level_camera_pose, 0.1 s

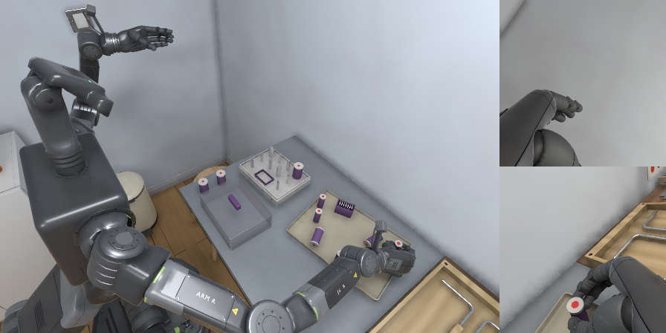R 451 765 409, 40 58 71, 87 0 -50, 16, tips 15 31 124, 23 63 125, 7 62 125, -10 42 56, -22 41 51. L -296 352 938, 96 12 -26, -27 5 -96, 96, tips 15 12 123, 21 -106 124, 4 -106 125, -13 -107 122, -28 -104 102. Base. Camera 823, 0 71 70, 100 0 0
R613691352540558571587500450016t500500500i500500500m500500500r500500500l500500500 L426588485596512474473505404096t500500500i500500500m500500500r500500500l500500500 B500500500

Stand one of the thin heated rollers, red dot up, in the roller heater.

R610685355540558571587500451002t501510497i499495498m500495498l501499501
